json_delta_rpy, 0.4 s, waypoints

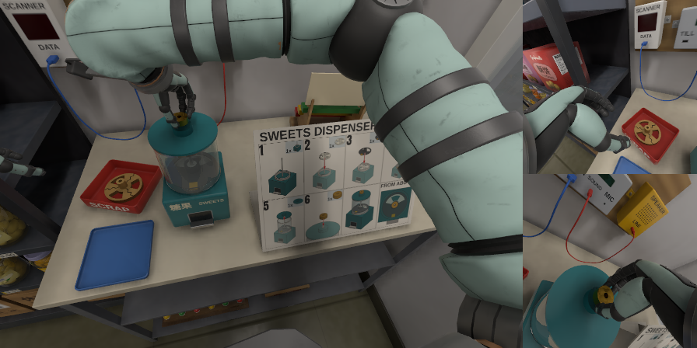R 547 -10 289, 0 0 -100, 80 -59 0, 23, tips 11 22 105, 18 58 105, 4 56 105. L 499 240 279, 40 -41 -82, -70 -71 1, 46, tips 13 -10 105, 18 -68 105, 3 -69 105. Base. Head -19 42. Camera 136 -25 567, 61 -24 -75, -32 -95 4

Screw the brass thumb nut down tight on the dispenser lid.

{"right": {"position": {"x": 0.5, "y": -0.1, "z": -0.4}, "rotation": {"roll": -0.4, "pitch": 0.2, "yaw": -1.0}, "grip": 0.11, "thumb": {"thumb_x": 5.6, "thumb_y": 14.3, "thumb_z": -4.0}, "index": {"index_x": -0.9, "index_y": -11.6, "index_z": -3.2}, "middle": {"middle_x": 0.3, "middle_y": -4.0, "middle_z": -1.3}}, "left": {"position": {"x": 0.6, "y": -0.5, "z": -0.1}, "rotation": {"roll": 0.3, "pitch": 0.2, "yaw": -0.1}, "thumb": {"thumb_x": -0.2, "thumb_y": 0.3, "thumb_z": -0.1}, "index": {"index_x": 0.0, "index_y": -0.1, "index_z": 0.0}, "middle": {"middle_x": 0.0, "middle_y": -0.1, "middle_z": 0.0}}, "base": {"forward": 0.4, "left": -0.4, "turn_left": 0.0}, "head": {"pan": 0.2, "tilt": 0.0}}
